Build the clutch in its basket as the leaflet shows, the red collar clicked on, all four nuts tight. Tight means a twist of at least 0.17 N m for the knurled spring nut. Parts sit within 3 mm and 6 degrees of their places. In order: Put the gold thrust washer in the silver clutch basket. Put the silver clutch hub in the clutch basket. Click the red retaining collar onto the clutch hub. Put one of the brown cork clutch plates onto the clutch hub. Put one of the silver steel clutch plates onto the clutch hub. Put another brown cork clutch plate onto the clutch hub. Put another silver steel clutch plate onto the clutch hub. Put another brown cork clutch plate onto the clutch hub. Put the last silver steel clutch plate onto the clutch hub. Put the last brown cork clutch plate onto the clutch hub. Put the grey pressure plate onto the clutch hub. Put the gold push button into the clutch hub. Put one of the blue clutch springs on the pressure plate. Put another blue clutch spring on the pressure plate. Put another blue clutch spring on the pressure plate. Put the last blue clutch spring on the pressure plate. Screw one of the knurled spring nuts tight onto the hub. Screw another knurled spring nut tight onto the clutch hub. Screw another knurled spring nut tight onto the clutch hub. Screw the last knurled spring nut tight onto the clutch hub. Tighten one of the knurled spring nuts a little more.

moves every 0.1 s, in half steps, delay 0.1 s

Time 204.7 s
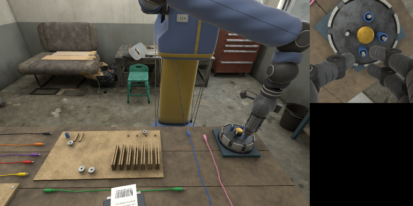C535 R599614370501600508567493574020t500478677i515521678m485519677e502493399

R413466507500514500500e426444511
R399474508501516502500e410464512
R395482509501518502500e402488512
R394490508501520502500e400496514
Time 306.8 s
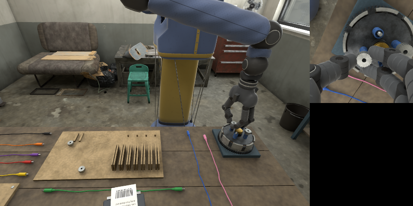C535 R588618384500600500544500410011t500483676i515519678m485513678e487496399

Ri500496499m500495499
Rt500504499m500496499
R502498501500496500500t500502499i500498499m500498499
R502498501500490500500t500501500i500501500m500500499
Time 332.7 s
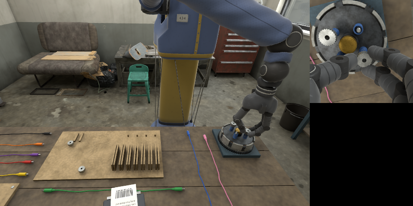C535 R598618372501600500596499470009t500484676i515519678m485511678e502486400

R503498503500546500500
R502496506500550500500
R501498504502552499500
R501498504502554499500m500479491
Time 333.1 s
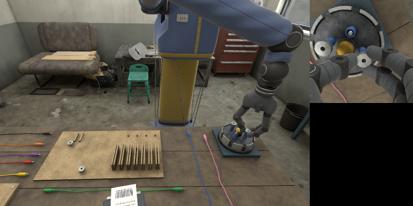C535 R598618372501600499581499442009t500484676i515516677m485514678e501489400

R499498504500554500500e497524497
R501498502500552500500i500489495m500477490
R499498502501552502500i500488495m500478491
R498498501500552500500
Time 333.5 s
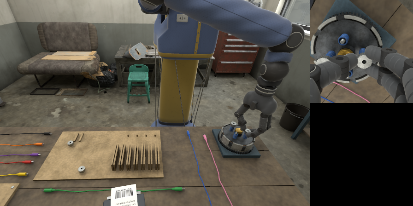C535 R599618373501600500553499415009t500484676i515514677m485517679e500494399

R496498501500544500500e493520498
R494498502502534499500
R494498500500522500500t500519491i500493496m500474489
R494498500500512500500
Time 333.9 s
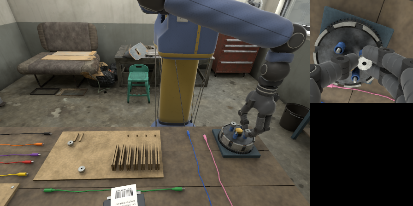C535 R600618373501600500524500403007t500485675i515510676m485518680e499497399

hold
hold
R492496500t500510496i500497499m500486496
R492492500t500501500i500501500m500499500
R492486500t500498500i500501500m500501500
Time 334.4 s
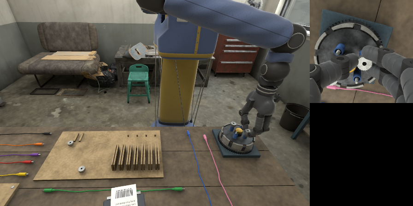C535 R600618373501600500520499402007t500485675i515510676m485519680e499498399

R491480498t500497499i500502499m500502499e501484502
R489466497t500496500i500503499m500502499e499460504
R481452497t500492500i500507499m500506498e496440507
R457460495t500494501i500508500m500504499e469454506
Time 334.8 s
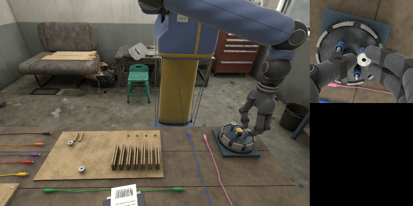C535 R599614373500600500519500402014t500482675i515515677m485522680e498493399

R429476490i500508502m500502499e441476505
R410488483t500498501
R404492480m500499499
R400496481
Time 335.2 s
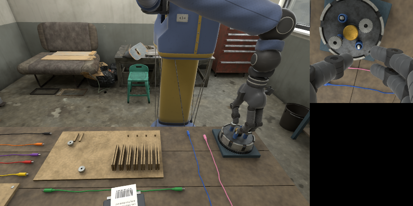C535 R584609370501600500518499402026t500476676i515523678m485525679e486486401

R400498483501498502500e419496513
R401500485e424492516
R400498483e422494519
R400502483e423500521
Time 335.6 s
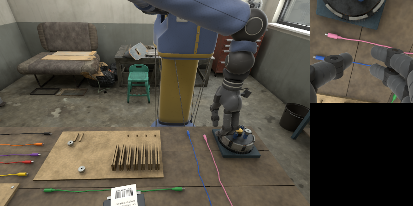C535 R562609365501600500519500402027t500475677i515523678m485524678e467484404

R400504481e425504522
R400504481e428504523
R400504483e430502525
R400506483e433504526
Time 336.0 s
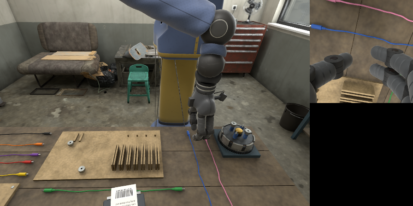C535 R539610361501600500519500402027t500475677i515523678m485524678e449484409

R400504483e435506528
R402506483e439504529
R402506483498498501500
R400506483
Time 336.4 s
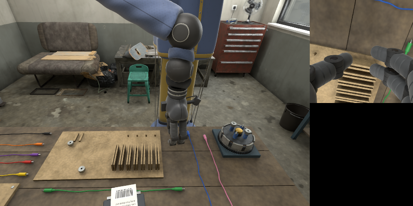C535 R516612356501600500519500402027t500475677i515523678m485524678e434484415

R398508484501500502500e448508529
R402508483e450516528
R402508483e450524528
R401510485e455522526
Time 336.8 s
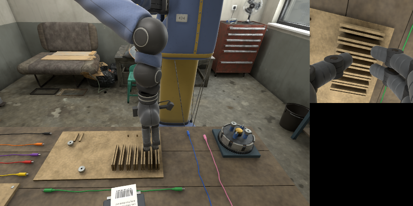C535 R494614352501600500520500402027t500475677i515523678m485524678e421486423

R400510483e460510527
R400510483498498501500
R402510483
R400512483
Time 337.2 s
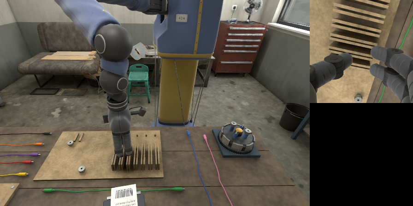C535 R471617348501600500521500402027t500475677i515523678m485524678e411488429

R400514483501500502500e477514516
R403516485e483510513
R407516484e486512510
R418518487
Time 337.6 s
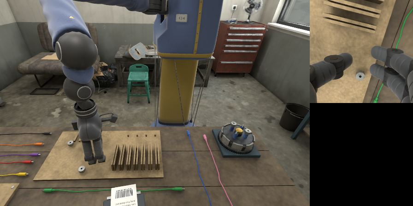C535 R449621343501600500522500402027t500475677i515523678m485524678e404491434

R433518491
R459520494
R483520498
R496512499
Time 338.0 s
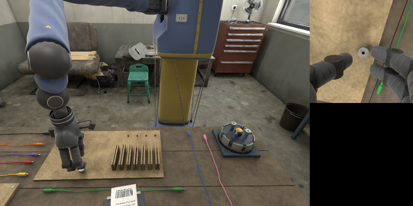C535 R434626340501600500521500402027t500475677i515523678m485524678e402494436

hold
hold
hold
hold
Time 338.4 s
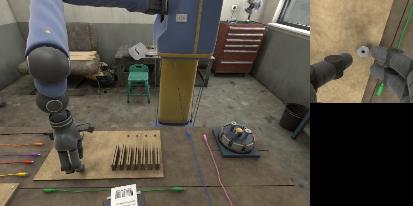C535 R433628340500600500521500402027t500475677i515523678m485524678e402495435

hold
R503496503
R503494503
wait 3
R502514501
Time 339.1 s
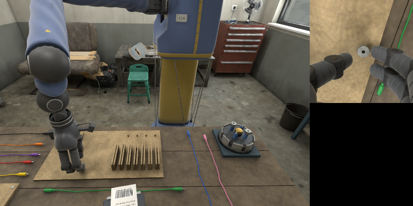C535 R433628340500600500521500402027t500475677i515523678m485524678e402495436

R502530501
R502532501
R502524501
R503520503e501534496
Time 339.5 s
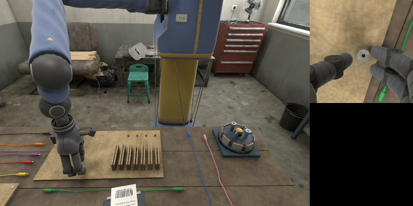C535 R433633340500600500521500402027t500475677i515523678m485524678e402498434

R501518504e498536499
R501510502
hold
hold
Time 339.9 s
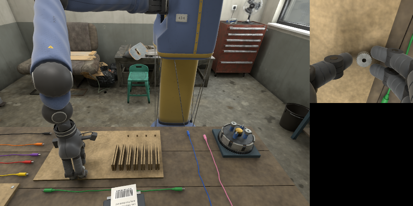C535 R433638340500600500521500402027t500475677i515523678m485524678e402503434

hold
hold
Rt500504500i500496500m500496500
R502500501t500505500i500495500
Rt500505500m500496500
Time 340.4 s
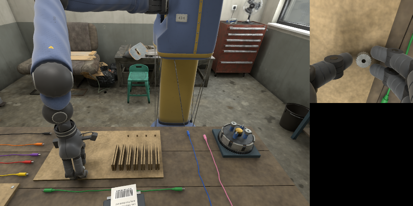C535 R433638340500600500521500402025t500476677i515523678m485524678e402503434

Rt500505500i500495500m500496500
Rt500505500i500495500m500496500
Rt500505500i500495500m500496500
R501494504t500499500i500500499m500495500
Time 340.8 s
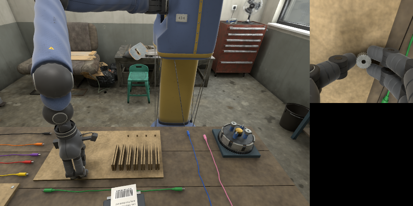C535 R433638340500600500521500402014t500482677i515517678m485519678e402503434

R501492504t500502499i500498499m500499500
R503484503t500505498i500496499m500498499
R509472502500498500500t500508497i500495499m500498499
R529464507500488500500
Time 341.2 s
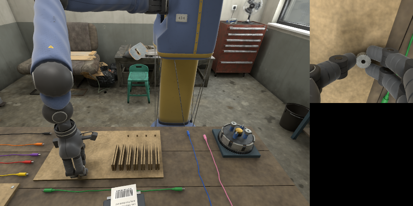C535 R433637340500600500521500402013t500482677i515517678m485517678e402503435

R553460513501472502500i500495498m500496498
R577458517501452502500
R594458518500434500500e528464480
R601462521500422500500e535460476
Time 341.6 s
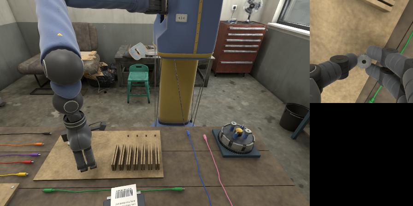C535 R444629342500600500542500409011t500483676i515517678m485517678e403497434

R603462520501414502500t500507498i500494498m500496499e539458475
R601466521501412502500i500493498m500495499e544462472
R596470520502410499500t500508497m500495498e543464474
R593474521502408499500m500494498e533490477
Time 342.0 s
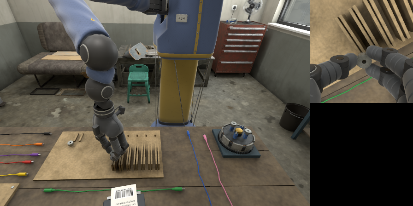C535 R466621347499600499588500452011t500483677i515517678m485518678e411487429

R588474520500410500500e531498477
R588476520500410500500e543484474
R588474518500410500500e551470474
R586476519501410502500e557468472
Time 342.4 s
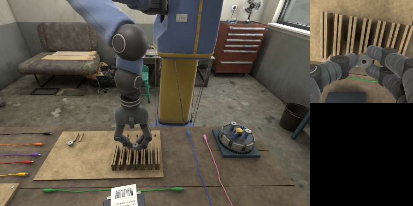C535 R485616351500600499598500521011t500484676i515516678m485517678e419482424

R585476517500410500500e555470475
R584480519500410500500e541496477
R582482520500408500500e539502477
R581482518500408500500
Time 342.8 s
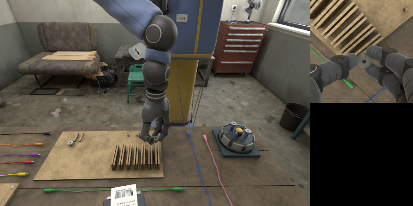C535 R504612355500600499561501579011t500484676i515516678m485517678e430476419

R583480517500408500500
R586480519501410502500
R586482519500410500500e573466480
R586482519500410500500
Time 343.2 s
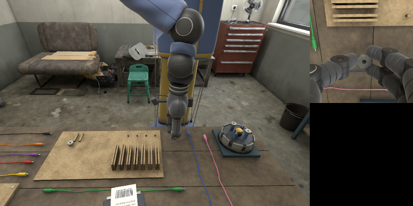C535 R522608359500600500495500600011t500484676i515516678m485517678e443470415

R586482519500410500500
R588484520500408500500
R590484519500410500500e571486485
R593486521500408500500e568498484
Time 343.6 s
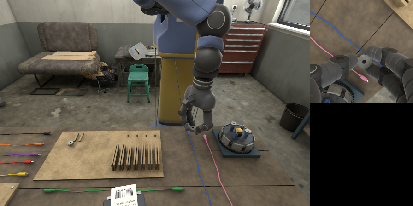C535 R541606363500600500431500573011t500484676i515516678m485517678e460462412

R597488522500408500500e575494486
R601490521498410501500
R608492523498412501500
R606496524500418500500
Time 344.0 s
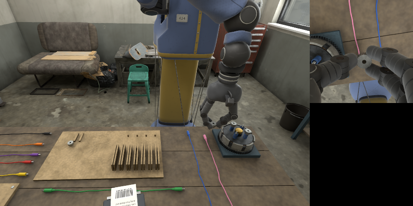C535 R562603367500600500401500510011t500484676i515516678m485517678e479458409

R603502522499422498500
R586514520499436498500
R569524517500452500500e578508498
R541530508500474500500e552518494
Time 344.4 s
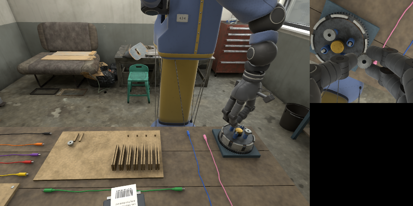C535 R584605372500600500411500454011t500484676i515516678m485517678e499456409

R518530504499490498500
R503516503t500506498m500496498
Rt500505499i500494498m500496499
R501496502
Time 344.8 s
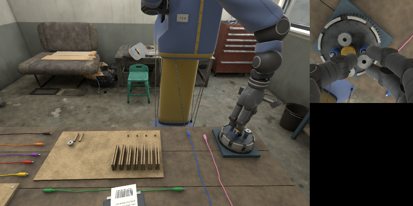C535 R589611373500600500418500443011t500484676i515516678m485517678e506459408

Rt500505498
R502500501499500502500
R501508504496500501500
R501514504494500502500
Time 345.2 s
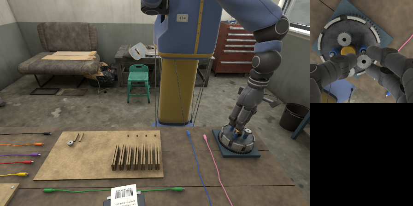C535 R589611373500600500418500443011t500483677i515516678m485517678e506459408

R501514504494500502500
R501512504
R501510504
R501510502
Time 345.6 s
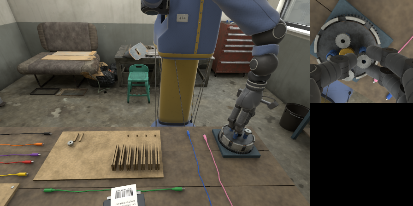C535 R589614373500600496418498443011t500483677i515516678m485517678e507460408

R502510501
R502508501
hold
Rt500506498
